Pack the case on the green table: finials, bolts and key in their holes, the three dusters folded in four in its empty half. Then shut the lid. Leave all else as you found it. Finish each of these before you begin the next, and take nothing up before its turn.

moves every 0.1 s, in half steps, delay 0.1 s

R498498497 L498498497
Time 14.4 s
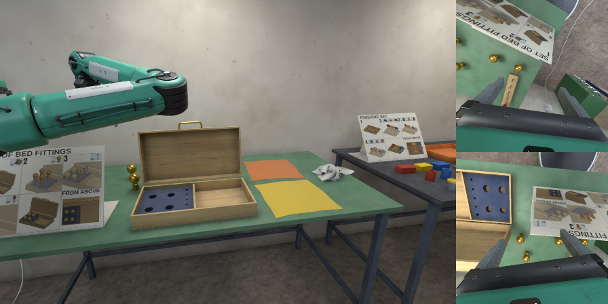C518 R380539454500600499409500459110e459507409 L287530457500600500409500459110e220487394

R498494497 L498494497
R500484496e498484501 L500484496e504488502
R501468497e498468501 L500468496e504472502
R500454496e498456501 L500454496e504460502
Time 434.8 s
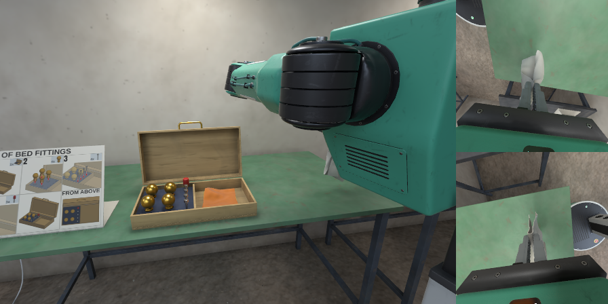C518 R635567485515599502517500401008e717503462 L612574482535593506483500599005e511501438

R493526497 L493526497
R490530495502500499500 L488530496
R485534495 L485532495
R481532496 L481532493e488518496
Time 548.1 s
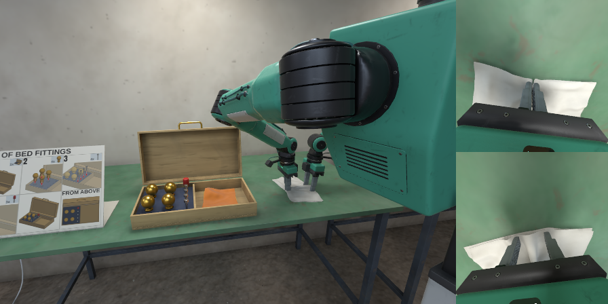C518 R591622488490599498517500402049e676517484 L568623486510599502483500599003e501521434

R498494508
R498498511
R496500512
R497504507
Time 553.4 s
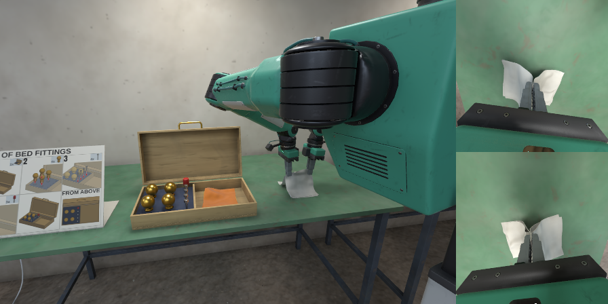C518 R591605491490599498517500402004e680507484 L567605486510599501483500599003e496508434

hold
hold
R499488498 L498488497
R499478498 L498478497
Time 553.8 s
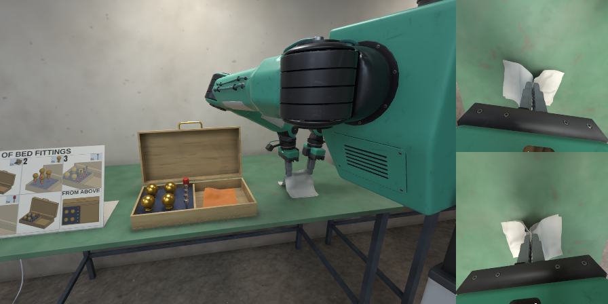C518 R591604491490599498517500402004e680507484 L567605486510599501483500599003e496508434

R498466497 L501464497
R498458497 L501458497
R498448497 L498448497e492470498
R498444494e503488501 L496444493e491464496
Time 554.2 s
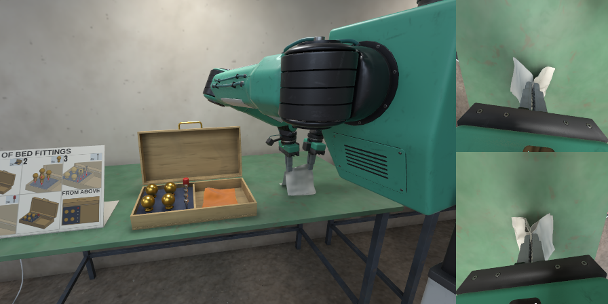C518 R591596491489599498517500402004e682503483 L567596486510599502483500599003e495503433

R494444487e502472499 L494442487e486462492
R490446480e496470500 L492446479
R484450470e494474502 L486452471
R479456463e486480504 L482458464
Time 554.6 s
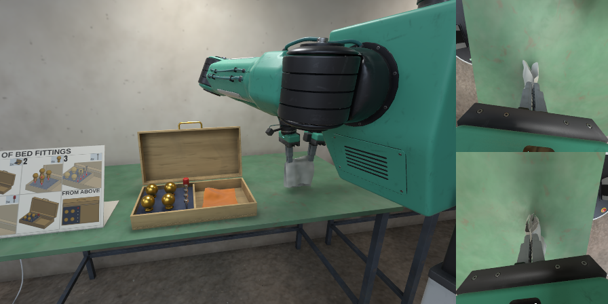C518 R589585487490599498517500402004e683498483 L566586482510599502483500599003e491495431

R478466457 L478464457
R477472453 L477470453
R476476451 L476478451500500500500
R473478451 L475480452
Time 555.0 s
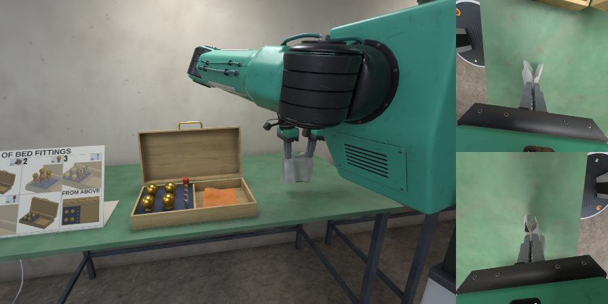C518 R585579478490599498517500402004e679495484 L561579473510599502483500599003e483489426

R472482452 L472482452
R469486451 L470486448
R468490449 L470490448
R468492449e456492509 L468492449e465486470
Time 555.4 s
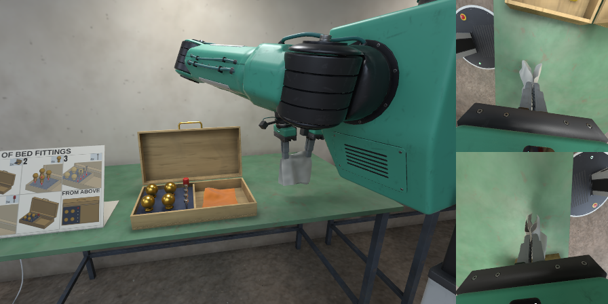C518 R579576469490599498518500402004e672494486 L556577463510599502483500599003e475486421

R468494449 L467494452
R466496450 L467498452
R466498453 L467498452
R466498453501500502500 L466500450
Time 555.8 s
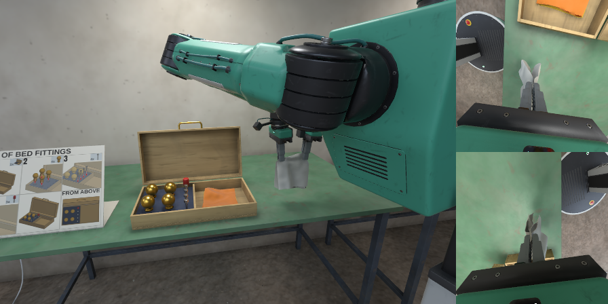C518 R572576459490600498518500402004e662493487 L549576454510599502483500599003e468484414

R467498452 L466500450
R468500449 L467500452e470490467
R466500450 L467498452e468490464
R467498452 L467498452
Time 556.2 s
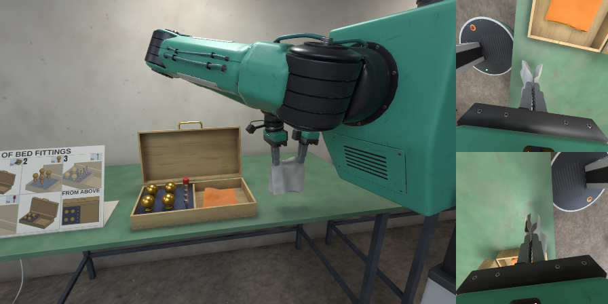C518 R565576449490599498517500402004e651494488 L542576444511599502483500599003e461482406

R467498452e442500499 L466500450
R467498452e441498497 L467498452
R469498455 L469498455
R474498462 L474498462
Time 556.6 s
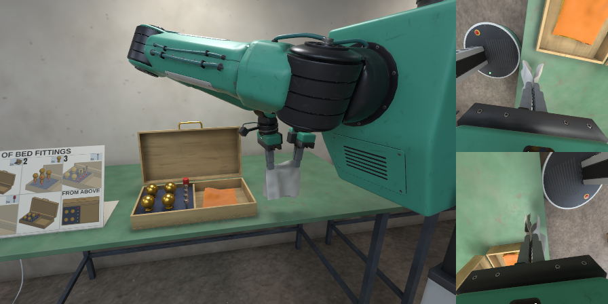C518 R558576439490599498517500402004e639493488 L535576434511599502483500599003e453482397

R481500470 L481500470
R486500478 L488500477
R494500487 L494498487
R500498496
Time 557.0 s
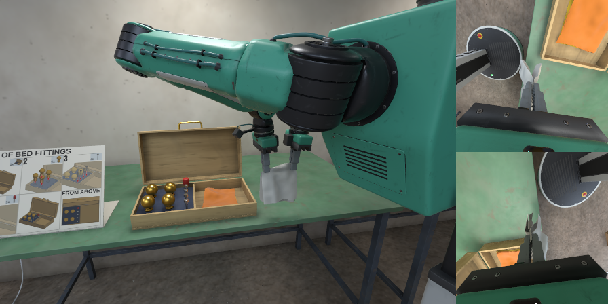C518 R555576435490599498517500402004e633494487 L532576430511599502483500599003e450482393

hold
hold
hold
hold
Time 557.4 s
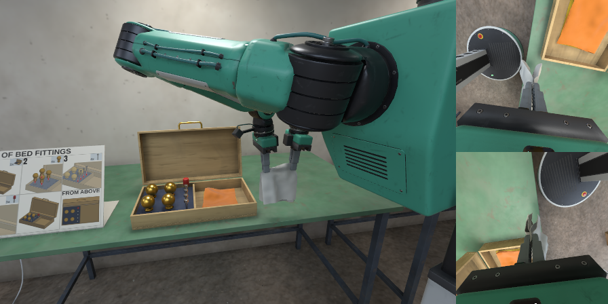C518 R555576435490599498518500402004e633494487 L532576430511599502483500599003e450482393

R503498498 L503500498
R504498500 L504500500
hold
hold
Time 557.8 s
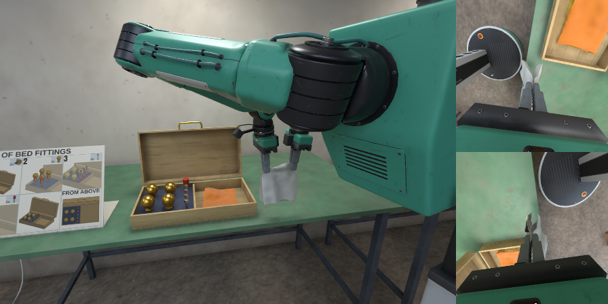C518 R555576435490599498518500402004e634494487 L532576430511599502483500599003e450482393

hold
hold
hold
R495502496 L495500496
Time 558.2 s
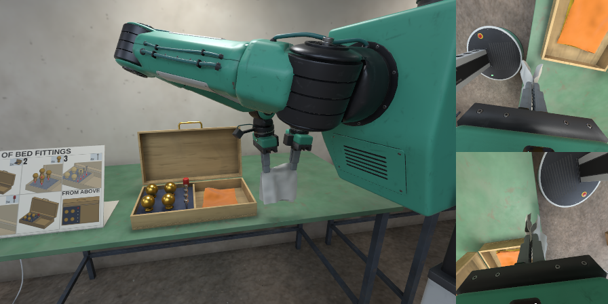C518 R555576435490599498518500402004e634494487 L532576430511599502483500599003e450482393

R489504493 L487502491
R478506488 L478506488
R470508483 L469508484
R465510482 L463510483e480504465
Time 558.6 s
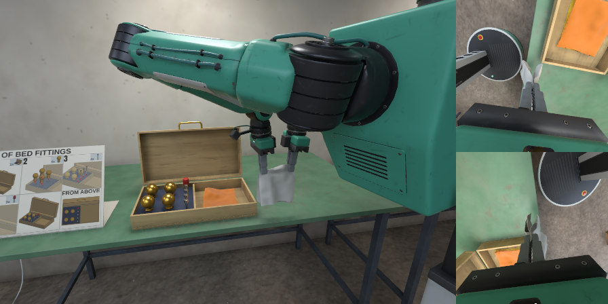C518 R551577433490599498517500402004e629496487 L528577428511599502483500599003e447483388

R460512482 L461512480e481502462
R460512482 L461512480
R461512480 L459512481
R459510481501502502500e455508486 L459510481e476526451
